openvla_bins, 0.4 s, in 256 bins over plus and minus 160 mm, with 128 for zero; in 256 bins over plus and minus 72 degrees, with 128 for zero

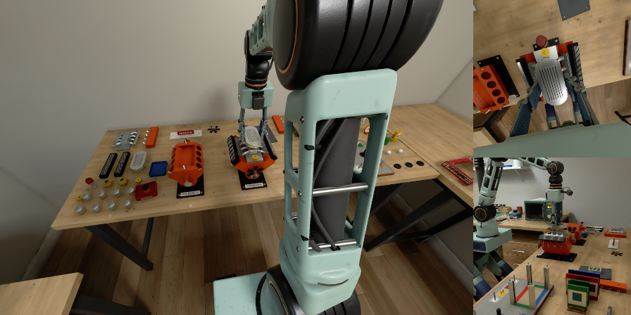R 55 -84 648, 0 71 71, 99 -11 11, 55. Base. Camera 1393, 0 -70 -71

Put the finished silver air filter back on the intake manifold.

128 128 128 128 128 128 130 128 128 128
